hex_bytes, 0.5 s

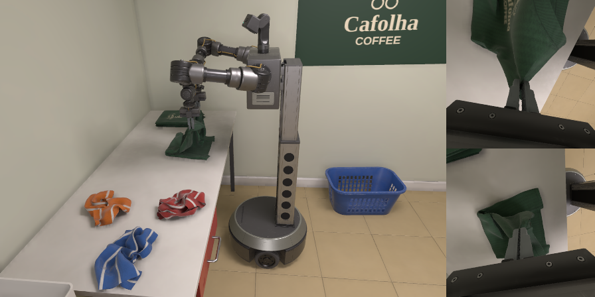R -194 700 1907, 0 100 0, 99 0 -13, 2. L -216 711 1658, 0 100 0, 100 0 -6, 7. Base. Camera 1723, -2 46 89, 100 4 0

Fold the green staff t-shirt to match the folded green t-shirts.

800800800800800800FFF7F68027F97ED80B801EE7BEB800805
